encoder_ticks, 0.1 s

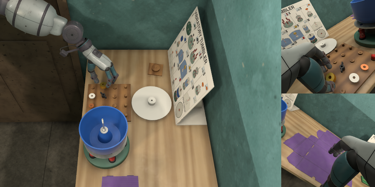R joints 54 42 -37 137 30 -104 55, 563 -149 207, 0 -1 -100, 100 0 0, 119, tips 21 -14 152, 30 130 154, 6 130 154. L joints 77 77 -80 88 115 -29 -30, 685 510 50, 3 -21 -98, -92 38 -10, 38, tips 22 -29 153, 33 -87 155, 9 -87 155. Torso joints 495. Base. Camera 756 -258 1098, 7 55 -83, 100 -8 3
2665,2522,1628,3611,2392,859,2671,119,21,-14,152,30,130,154,6,130,154,2926,2920,1140,3050,3360,1717,1704,38,22,-29,153,33,-87,155,9,-87,155,495,0,0,2048

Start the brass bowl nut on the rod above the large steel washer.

2665,2522,1628,3611,2392,859,2671,119,21,-14,152,30,130,154,6,130,155,2917,2919,1140,3050,3361,1736,1700,38,22,-29,153,34,-87,155,9,-87,155,495,0,0,2048
